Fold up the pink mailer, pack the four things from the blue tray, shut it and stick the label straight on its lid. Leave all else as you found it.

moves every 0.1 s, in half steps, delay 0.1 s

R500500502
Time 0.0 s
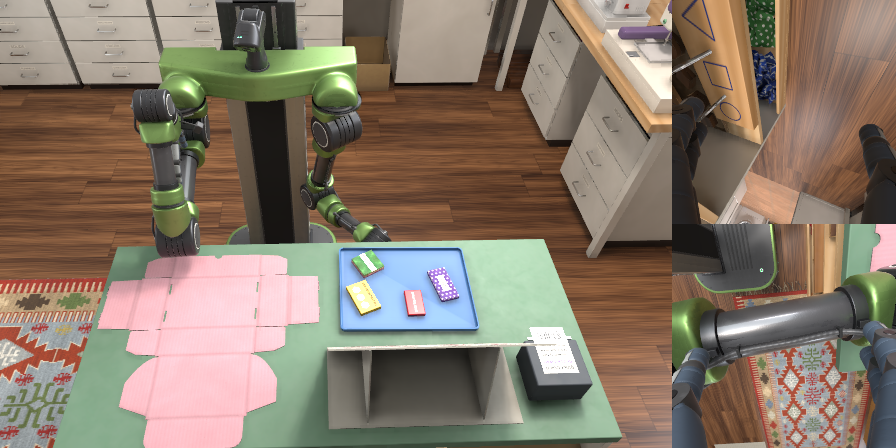C547 R396728517500600500503500400126t500425646i512574647m488574647e400754472 L554870519535588468503533594126t500575645i512426647m488426647e485828591

R500498502 L500498502
R500492502e500494500 L500492502e500494500
R500484502e500486500 L500484502e500486500
R500476502e500478500 L500476500e500476500
R500470502e500472500 L500470500e500468500
R500462502e500464500 L500462500e500460500
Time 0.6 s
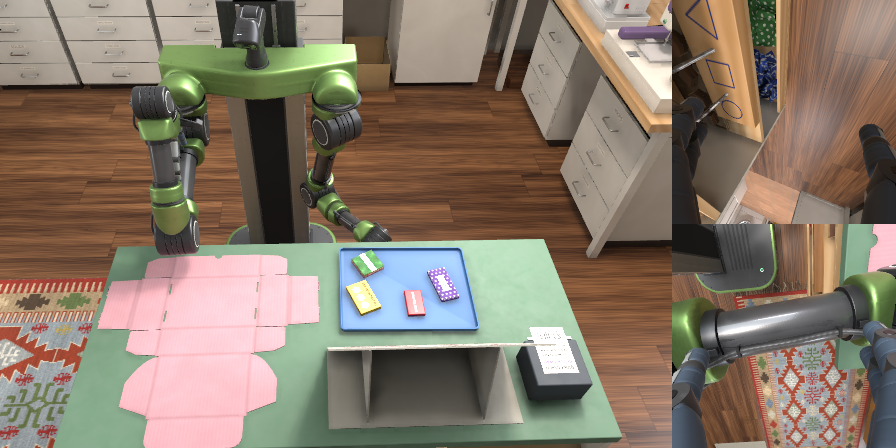C547 R396725517500600500503500400126t500425646i512574647m488574647e400751472 L554868519535588468503533594126t500575645i512426647m488426647e485826591

R500454502e500456500 L500454502e500454500
R500446502e500448500 L500446502e500450500
R500440502e500440498 L500438502e500448498
R499436504e500436498 L500434500e502448498
R499438504e500438498 L500436500e502448498
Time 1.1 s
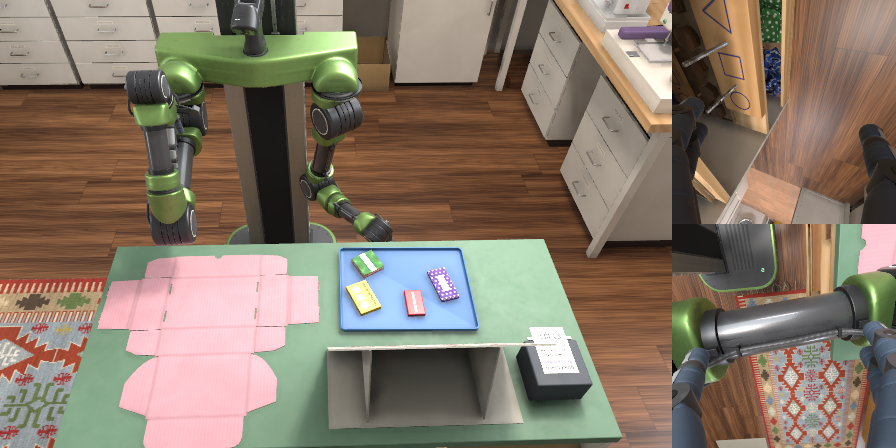C547 R396715517500600500503500400126t500425646i512574647m488574647e400741472 L554857520535588468503533594126t500575645i512426647m488426647e485817591

R500442502e500444500 L500444500e500448498
R500448502e500450500 L500448502e500448500
R500448502e500450500 L500448502e500448500
R500448502e500450500 L500448502e500448500
R500446502e500448500 L500446500e500448498
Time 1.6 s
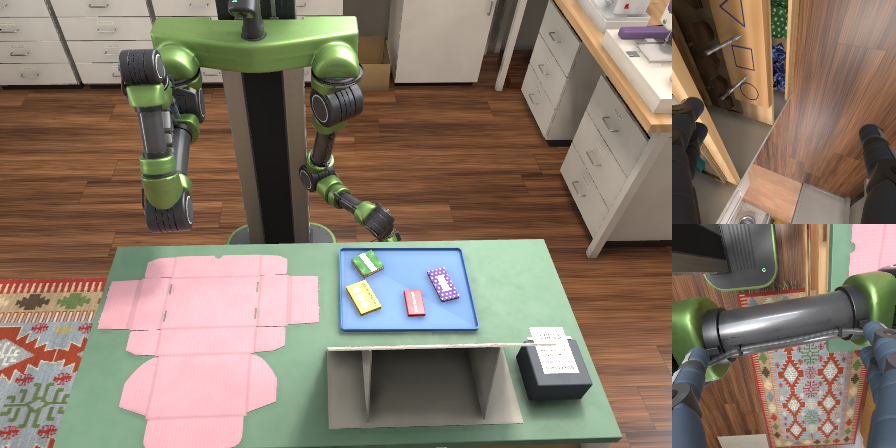C547 R396703517500600500503500400126t500425646i512574647m488574647e400729472 L554845519535588468503533594126t500575645i512426647m488426647e486806591

R500448502e500450500 L500448500e500448500
R500446502e500448500 L500446500e500448498
R500448502e500450500 L500448502e500448500
R500448502e500450500 L500448502e500448500
R499446504e500448500 L500446502e500448500
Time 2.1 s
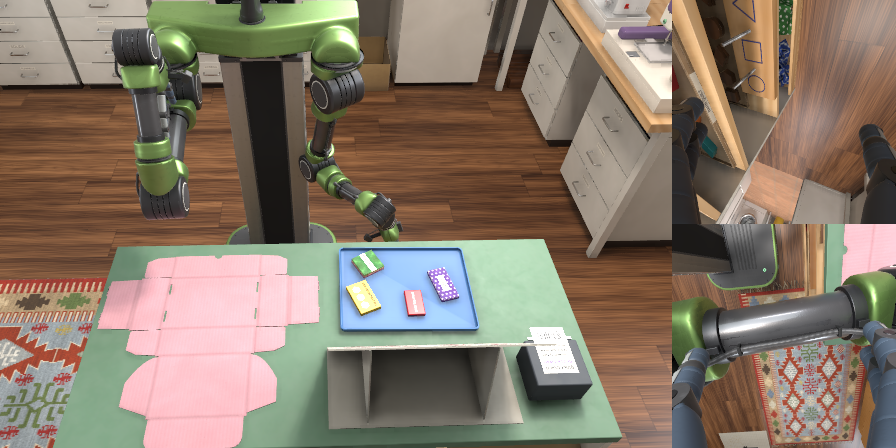C547 R396691517500600500503500400126t500425646i512574647m488574647e400718472 L554833519535588468503533594126t500575645i512426647m488426647e486794591

R499448504e500448500 L500446502e500448500
R499448504e500450500 L500448502e500448500
R500450502e500452500 L500450502e500448500
R500448502e500452500 L500450500e500448500
R500446502e500448500 L500446500e502448498
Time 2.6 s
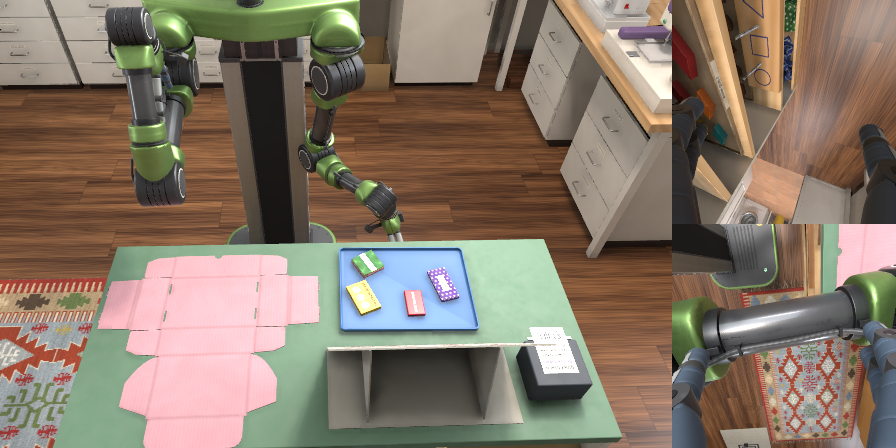C547 R396680517500600500503500400126t500425646i512574647m488574647e400707472 L554822519535588468503533594126t500575645i512426647m488426647e486783591

R500446502e500448500 L500444500e500448498
R500448502e500448500 L500446502e500448500
R500448502e500450500 L500448502e500448500
R500446502e500448500 L500446502e500448500
R499446504e500448500 L500448502e500448500
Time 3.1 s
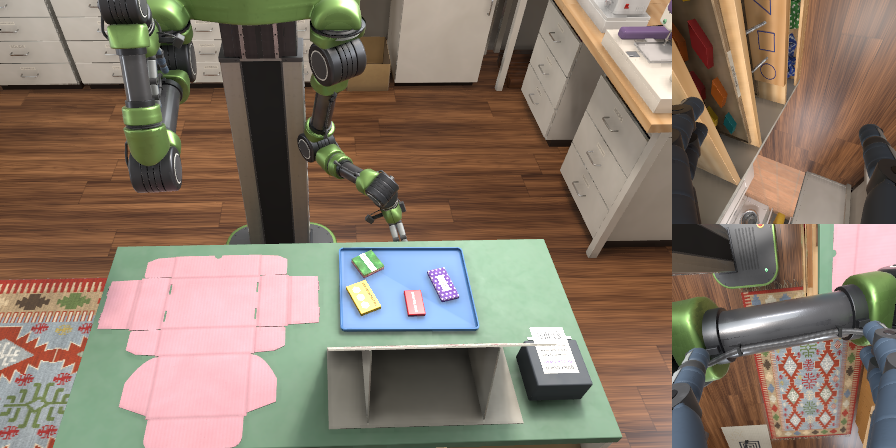C547 R396669517500600500503500400126t500425646i512574647m488574647e400695472 L554811519535588468503533594126t500575645i512426647m488426647e486772591

R499446504e500448500 L500446502e500448498
R499448504e500450500 L500448502e500448500
R500448502e500450500 L500446502e500448498
R500446502e500448500 L500446500e500448498
R500446502e500448500 L500446500e500448498
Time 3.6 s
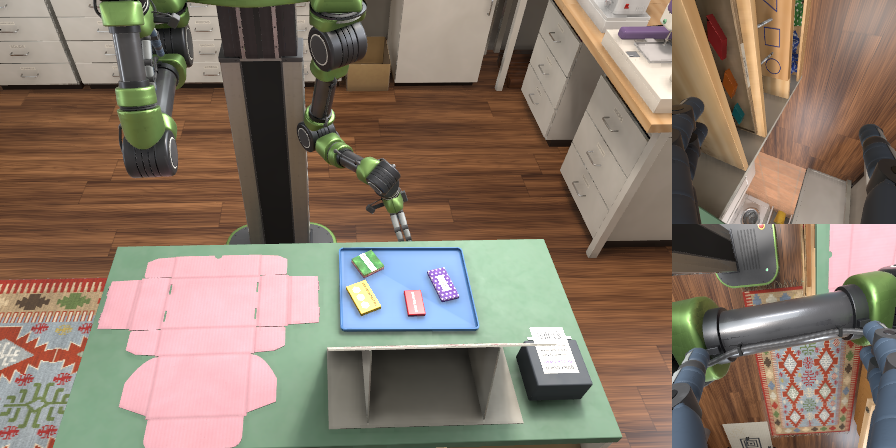C547 R396658517500600500503500400126t500425646i512574647m488574647e400684472 L554800519535588468503533594126t500575645i512426647m488426647e486761591

R500446502e500448500 L500446500e500448498
R500450502e500452500 L500448502e500448500
R499448504e500450500 L500448502e500448500
R499448504e500450500 L500448502e500448500
R499446504e500446500 L500446502e500448500
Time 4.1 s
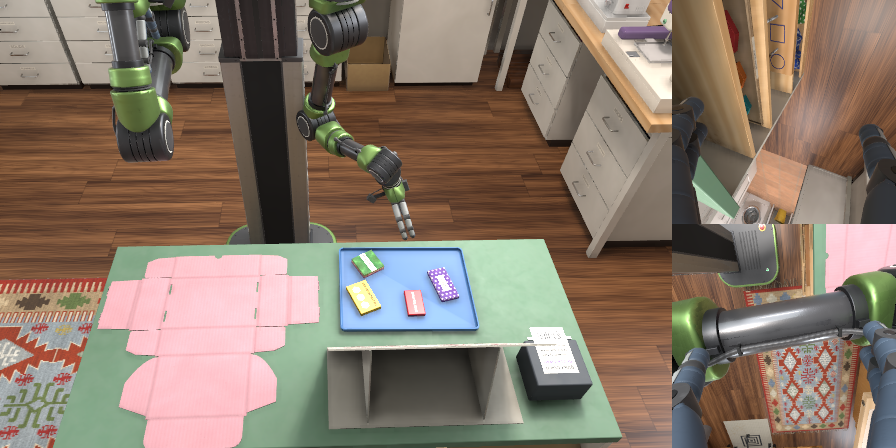C547 R396646517500600500503500400126t500425646i512574647m488574647e400673472 L554789519535588468503533594126t500575645i512426647m488426647e486749591

R500446502e500448500 L500446502e500448500
R500446502e500448500 L500446502e500448500
R500446502e500450500 L500446502e500448500
R499450504e500452500 L500450502e500448500
R499456504e500458502 L500456502e500448500
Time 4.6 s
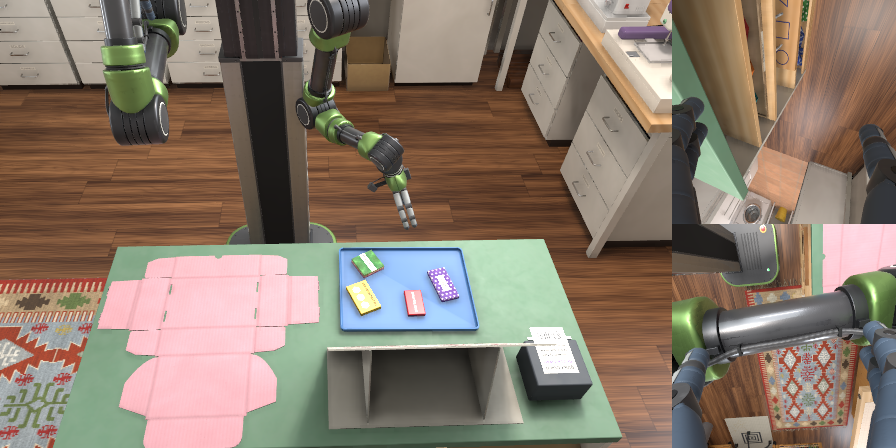C547 R396635517500600500503500400126t500425646i512574647m488574647e400661472 L554777519535588468503533594126t500575645i512426647m488426647e486738591

R499464504e500466502 L500464502e500450500
R500472502 L500472502e500462500
R500480502 L500480502e500476500
L500488502
hold
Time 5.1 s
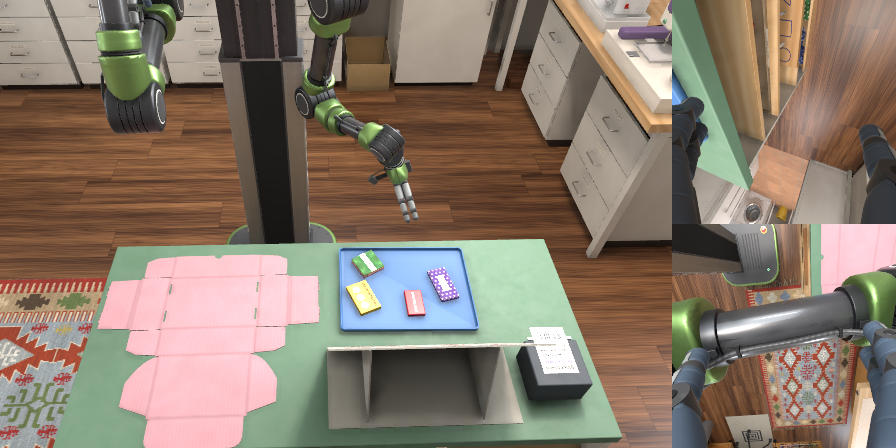C547 R396629517500600500503500400126t500425646i512574647m488574647e399654472 L554771519535588468503533594126t500575645i512426647m488426647e485729591

hold
hold
R499496504 L500494502
R499484504e500486500 L500484502e500486498
R499468504e500470500 L500468502e500470498
R500450502e500452500 L500450502e502454498
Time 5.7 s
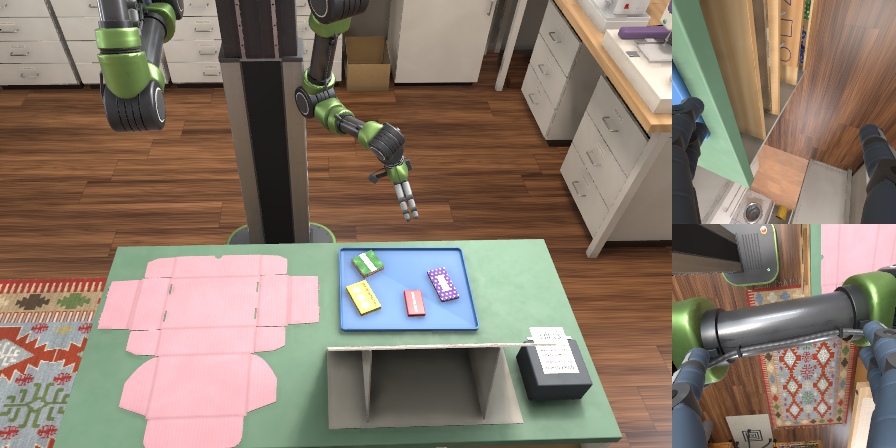C547 R396627517500600500503500400126t500425646i512574647m488574647e399653472 L554769519535588468503533594126t500575645i512426647m488426647e485728591

R499438504e500438498 L500436502e503450496
R499436504e500438498 L500436502e503448496
R499440504e500442500 L500442502e502448498
R500446502e500448500 L500448502e500448498
R500448502e500450500 L500448502e500448498
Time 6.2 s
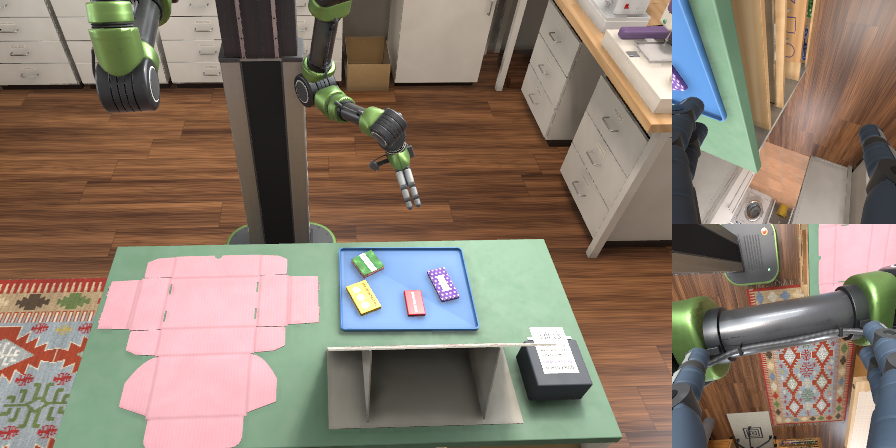C547 R396615517500600500503500400126t500425646i512574647m488574647e399641472 L554757519535588468503533594126t500575645i512426647m488426647e486718591

R500456502e500458502 L500454502e500448500
R499470504e500474502 L500470502e500458500
hold
hold
R500498502
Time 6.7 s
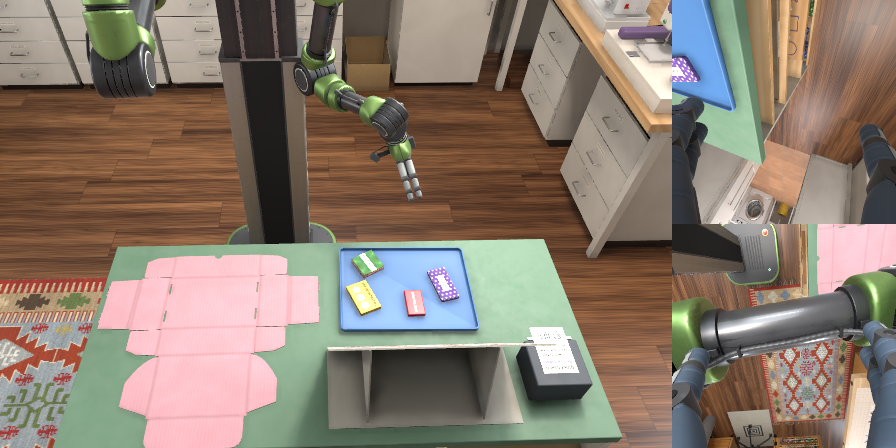C547 R396608517500600500503500400126t500425646i512574647m488574647e399633472 L554750519535588468503533594126t500575645i512426647m488426647e485708591

hold
hold
hold
hold
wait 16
R494500511529500506500t500501500i500499500m500499500 L509482453482492499500t500498500i500502500m500502500
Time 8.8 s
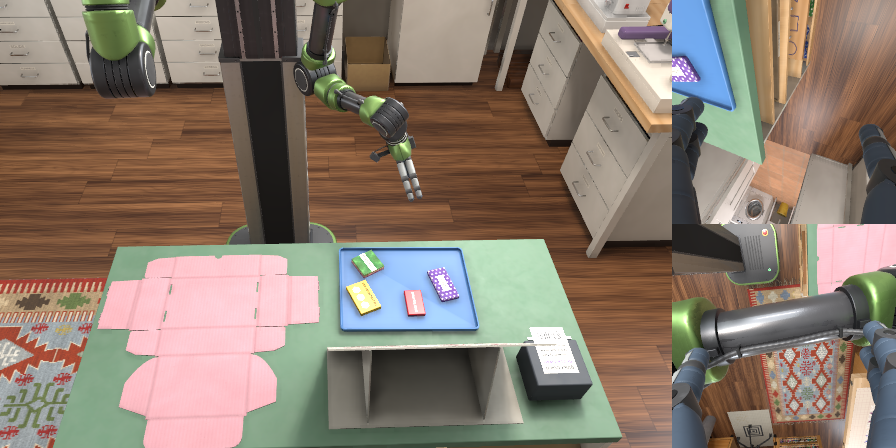C547 R396608517500600500503500400126t500425646i512574647m488574647e399633472 L554750519535588468503533594126t500575645i512426647m488426647e485708591

R488502518561502512500t500510500i500490500m500490500 L518468404465484499500t500490500i500510500m500510500
R484500519584502518500t500512500i500488500m500488500 L521456368455476500500t500488500i500512500m500512500
R484494511590500519500t500511499i500489499m500489499 L518456363455474503500t500489500i500511500m500511500
R483486503592498522500t500510499i500490499m500490499 L509460369458472508500t500489500i500511500m500511500
R480478496592496522500t500511500i500489500m500489500 L501464378459472512500t500489500i500511500m500511500
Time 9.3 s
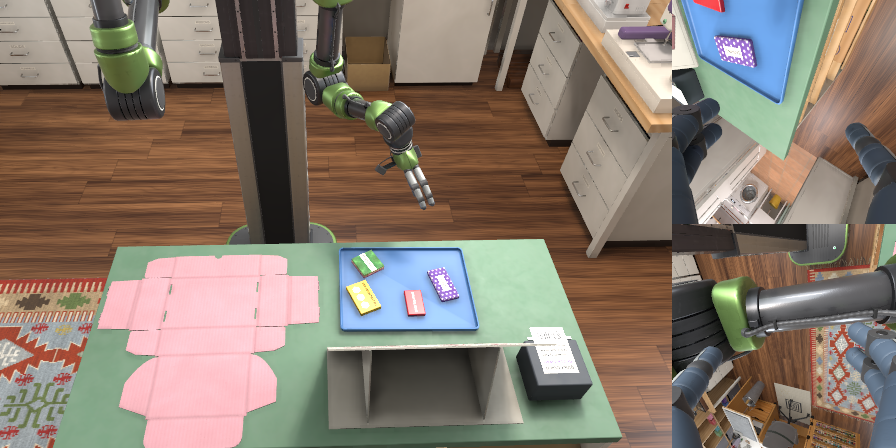C547 R394607520490588546500546411105t500438646i512560647m488560647e399649476 L558743497541578453491555583105t500562646i512440647m488440647e492711583

R480474486592494522500t500512500i500488500m500488500 L491472388464470518500t500489500i500511500m500511500
R481470472590492521500t500512499i500488498m500488498 L484480393467470522500t500489499i500511499m500511499
R482470454589490523500t500508498i500495499m500495499 L477488398472470527500t500489496i500511495m500511495
R483472438589488523500t500510500i500493500m500493500 L470494401478470530500t500488491i500512490m500512490
R484478422590486521500t500504497i500496497m500496497 L463498405482470531500t500487485i500513485m500513485
